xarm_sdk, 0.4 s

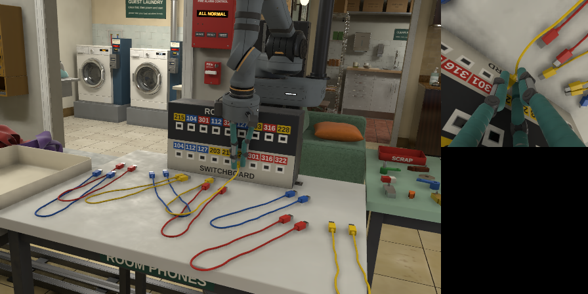R 409 7 66, -15 -4 -99, 97 -18 -14, 18. Base. Camera 1434 292 396, -92 -30 -26, -32 94 5
arm.set_servo_cartesian([409.5, 7.0, 66.4, -172.1, 3.9, 80.3])
arm.set_gripper_position(120)
base.move(0.0, 0.0, 0.0)

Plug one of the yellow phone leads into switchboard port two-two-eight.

arm.set_servo_cartesian([406.0, 7.2, 68.3, -172.5, 4.2, 80.2])
arm.set_gripper_position(65)
